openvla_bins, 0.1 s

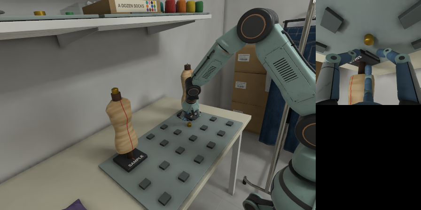R 187 67 994, 7 62 78, -91 -28 31, 43, tips 0 -29 147, 26 15 147, -26 15 147. Base. Camera 569, -10 -90 -41

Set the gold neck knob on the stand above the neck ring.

129 134 131 128 130 129 77 128 128 128 128 128 128 128 128 128 128 128 128
